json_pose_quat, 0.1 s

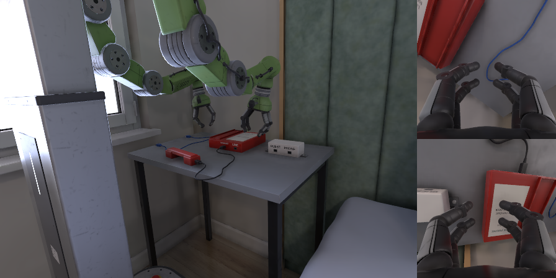R 569 -89 800, -3 24 -97, -11 96 24, 46, tips 19 -31 147, 18 31 147, -18 31 146, -18 -31 147. L 598 204 804, 4 -19 -98, -58 80 -17, 25, tips 18 21 147, 18 -20 146, -18 -21 146, -18 21 146. Base. Camera -277 -592 1007, 72 65 -23, 66 -75 -7
{"right": {"position": [0.569, -0.089, 0.800], "rotation": [0.010, 0.056, -0.991, -0.121], "gripper": 0.046, "thumb": [0.019, -0.031, 0.147], "index": [0.018, 0.031, 0.147], "middle": [-0.018, 0.031, 0.146], "ring": [-0.018, -0.031, 0.147]}, "left": {"position": [0.598, 0.204, 0.804], "rotation": [0.011, 0.304, -0.948, 0.094], "gripper": 0.025, "thumb": [0.018, 0.021, 0.147], "index": [0.018, -0.020, 0.146], "middle": [-0.018, -0.021, 0.146], "ring": [-0.018, 0.021, 0.146]}, "base": [0.000, 0.000, 0.000]}

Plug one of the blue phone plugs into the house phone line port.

{"right": {"position": [0.570, -0.089, 0.800], "rotation": [0.008, 0.055, -0.991, -0.122], "gripper": 0.047, "thumb": [0.019, -0.032, 0.147], "index": [0.018, 0.032, 0.147], "middle": [-0.018, 0.031, 0.147]}, "left": {"position": [0.598, 0.237, 0.802], "rotation": [0.014, 0.462, -0.885, 0.055], "gripper": 0.028, "thumb": [0.018, 0.022, 0.147], "index": [0.018, -0.022, 0.147], "middle": [-0.018, -0.022, 0.147], "ring": [-0.018, 0.022, 0.146]}}
